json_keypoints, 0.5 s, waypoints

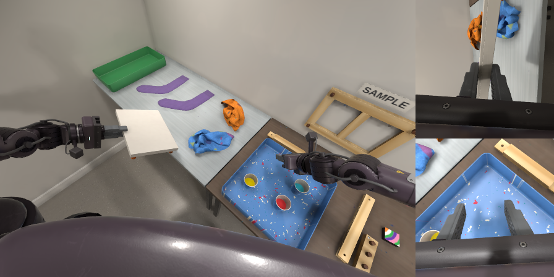R 501 -235 176, 59 16 -79, 26 -97 0, 54. L 432 395 275, 57 -67 -47, -30 35 -88, 17. Base. Camera 125 15 766, 56 11 -82, 19 -98 0
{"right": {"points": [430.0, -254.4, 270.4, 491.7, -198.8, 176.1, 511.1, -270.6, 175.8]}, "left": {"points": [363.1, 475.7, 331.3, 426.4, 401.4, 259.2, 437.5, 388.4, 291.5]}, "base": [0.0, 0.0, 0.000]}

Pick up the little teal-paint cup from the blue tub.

{"right": {"points": [413.6, -283.2, 257.8, 490.7, -224.2, 178.1, 477.7, -291.9, 150.1]}, "left": {"points": [362.8, 475.9, 331.2, 428.8, 398.5, 266.8, 434.9, 391.4, 284.8]}}
